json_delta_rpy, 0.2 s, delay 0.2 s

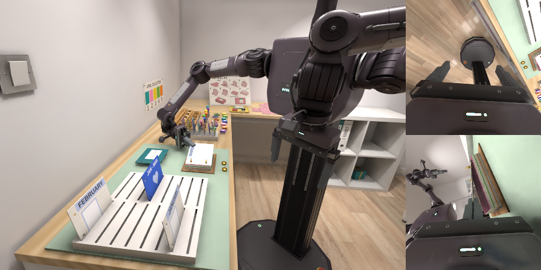R 315 -366 66, -1 99 -15, -15 -15 -98, 1. L 398 161 222, -15 -10 -98, -1 -99 10, 110. Base. Camera 839 348 465, -59 -72 -36, -78 63 3

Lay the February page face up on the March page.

{"right": {"position": {"x": -0.2, "y": -0.4, "z": 0.0}, "grip": 0.24}}
